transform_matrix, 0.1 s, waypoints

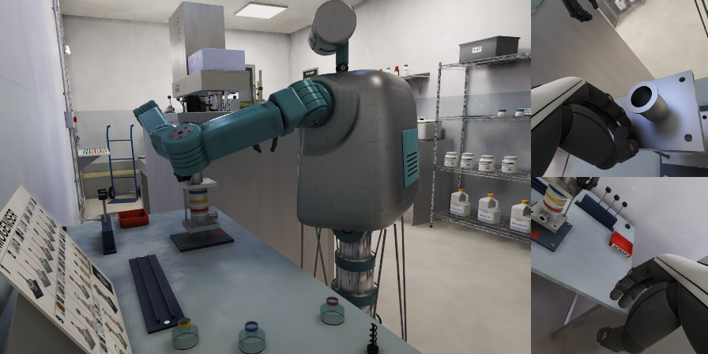R 420 -128 258, 0 0 -100, 71 71 0, 38, tips 14 20 124, 24 73 125, 7 73 125. L 467 270 206, 0 1 -100, -11 99 1, 17, tips 17 -33 124, 23 -64 125, 6 -65 124. Base. Camera -372 1018 393, 56 -81 -18, -82 -57 -3
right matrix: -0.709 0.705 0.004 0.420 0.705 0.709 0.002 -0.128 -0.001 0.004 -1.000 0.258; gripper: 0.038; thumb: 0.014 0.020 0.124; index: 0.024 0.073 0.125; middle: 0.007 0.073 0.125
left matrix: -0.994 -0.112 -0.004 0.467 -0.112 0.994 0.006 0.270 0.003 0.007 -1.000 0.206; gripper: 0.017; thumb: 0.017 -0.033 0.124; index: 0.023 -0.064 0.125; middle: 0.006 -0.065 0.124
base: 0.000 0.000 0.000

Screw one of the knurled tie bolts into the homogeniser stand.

right matrix: -0.709 0.705 0.003 0.421 0.705 0.709 0.003 -0.128 0.000 0.004 -1.000 0.258; thumb: 0.014 0.021 0.124
left matrix: -0.948 0.319 0.000 0.468 0.319 0.948 0.001 0.268 0.000 0.001 -1.000 0.207; gripper: 0.016; thumb: 0.016 -0.032 0.124; index: 0.024 -0.064 0.125; middle: 0.006 -0.066 0.124
